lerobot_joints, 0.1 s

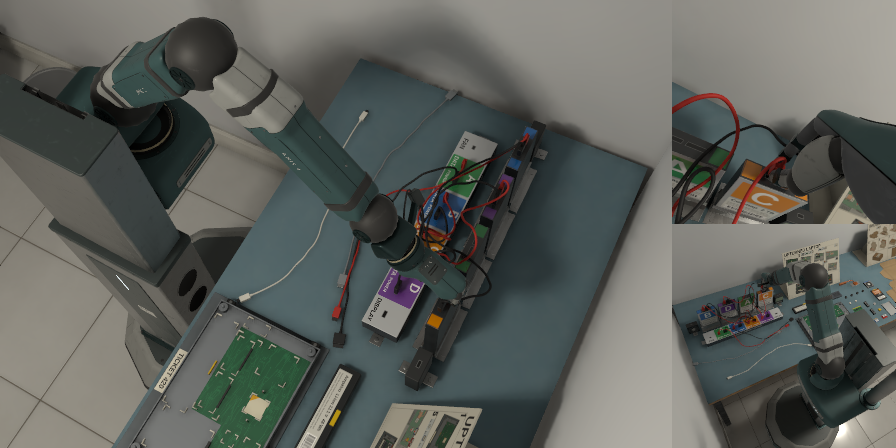R joints 92 38 101 0 13, 64 -631 176, 13 -9 -99, -21 -98 6, 0, tips 13 38 124, 17 55 126, 7 45 62. Torso joints 686. Base. Camera -412 -782 1431, 35 28 -89, 49 -87 -7
{"j1.pos": 91.7, "j2.pos": 37.8, "j3.pos": 101.0, "j4.pos": 0.0, "j5.pos": 13.2, "grip.pos": 0, "thumb_x.pos": 13.1, "thumb_y.pos": 38.4, "thumb_z.pos": 124.0, "index_x.pos": 17.3, "index_y.pos": 55.3, "index_z.pos": 125.8, "middle_x.pos": 6.7, "middle_y.pos": 45.4, "middle_z.pos": 62.4, "t1.pos": 685.7, "forward.pos": 0.0, "left.pos": 0.0, "turn_left.pos": 0.0}

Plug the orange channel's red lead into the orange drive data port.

{"j1.pos": 91.6, "j2.pos": 38.1, "j3.pos": 100.9, "j4.pos": -0.2, "j5.pos": 13.3, "grip.pos": 0, "thumb_x.pos": 16.8, "thumb_y.pos": 51.5, "thumb_z.pos": 119.7, "index_x.pos": 18.9, "index_y.pos": 41.4, "index_z.pos": 120.5, "middle_x.pos": 6.7, "middle_y.pos": 45.4, "middle_z.pos": 62.2, "t1.pos": 685.5, "forward.pos": 0.1, "left.pos": 0.0, "turn_left.pos": 0.0}
